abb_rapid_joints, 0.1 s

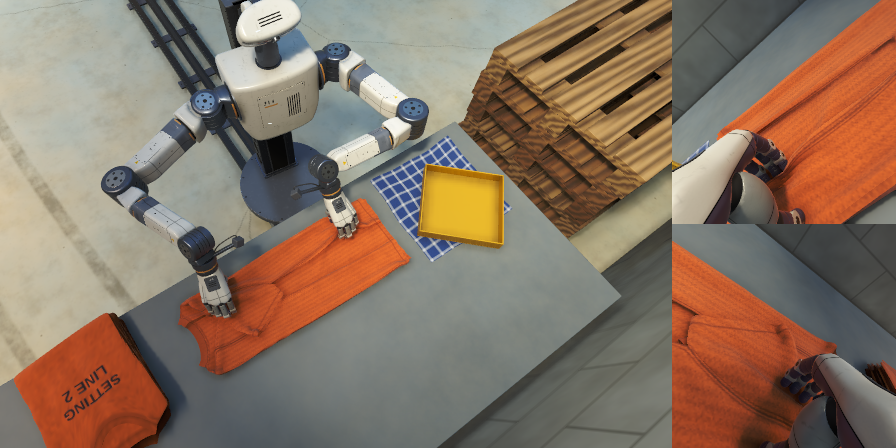R joints 80 68 -71 98 66 -71 37, 602 -401 820, 0 -1 -100, 99 -13 0, 65, tips 15 8 125, 21 89 125, 4 88 125, -13 82 122, -27 84 110. L joints 95 18 -89 104 58 -91 90, 546 -14 819, 0 0 -100, -100 -8 0, 44, tips 15 -17 125, 21 -76 126, 4 -75 125, -12 -70 122, -28 -72 109. Torso joints 475. Base. Camera 991 -267 2006, -35 20 -91, 45 89 2
T_ROB_R: MoveAbsJ [80.1,68.3,-70.7,97.7,65.6,-70.9,37.5], vmax, fine, tool0;
T_ROB_R: g_MoveTo 65.2;
T_ROB_R: Set_thumb [15.4,8.1,124.6];
T_ROB_R: Set_index [21.1,88.5,125.2];
T_ROB_R: Set_middle [4.0,88.1,124.8];
T_ROB_R: Set_ring [-12.6,82.1,121.7];
T_ROB_R: Set_little [-27.3,84.3,109.6];
T_ROB_L: MoveAbsJ [95.0,17.8,-89.0,103.7,58.1,-91.3,89.6], vmax, fine, tool0;
T_ROB_L: g_MoveTo 43.6;
T_ROB_L: Set_thumb [14.5,-17.0,124.8];
T_ROB_L: Set_index [20.5,-75.8,125.6];
T_ROB_L: Set_middle [4.4,-75.4,125.3];
T_ROB_L: Set_ring [-12.4,-70.5,121.9];
T_ROB_L: Set_little [-27.8,-72.4,109.1];
Set_torso [474.6];
Set_base [0.0,0.0,0.0];

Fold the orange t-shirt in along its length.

T_ROB_R: MoveAbsJ [80.0,67.4,-70.8,96.3,65.7,-70.9,37.0], vmax, fine, tool0;
T_ROB_R: g_MoveTo 63.9;
T_ROB_R: Set_thumb [14.8,8.6,124.4];
T_ROB_R: Set_index [21.2,87.4,125.3];
T_ROB_R: Set_middle [4.0,86.8,125.0];
T_ROB_R: Set_ring [-12.7,81.8,121.7];
T_ROB_L: MoveAbsJ [94.8,17.7,-89.3,103.6,57.8,-91.1,89.8], vmax, fine, tool0;
T_ROB_L: g_MoveTo 41.2;
T_ROB_L: Set_thumb [15.5,-18.0,124.8];
T_ROB_L: Set_index [20.5,-74.5,125.6];
T_ROB_L: Set_middle [4.4,-74.1,125.3];
T_ROB_L: Set_ring [-12.4,-69.3,122.0];
T_ROB_L: Set_little [-27.7,-71.1,109.1];
